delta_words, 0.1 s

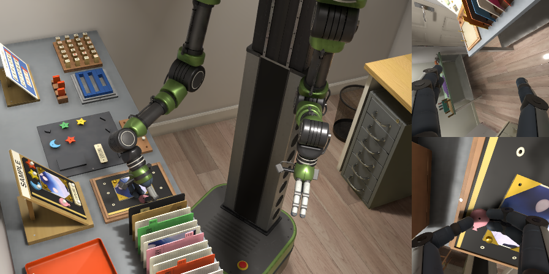R -106 1424 1213, 8 100 -5, -74 10 66, 20, tips 0 -19 129, 12 18 130, -12 17 131. L 352 1194 997, -16 65 -74, 13 76 64, 126, tips 0 75 145, 12 -74 147, -12 -74 147. Base. Camera 1434, 5 68 73, 100 -8 0

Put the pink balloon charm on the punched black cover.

R right 0 close 2t500501500i500498499m500499500 L right 0 B500500500
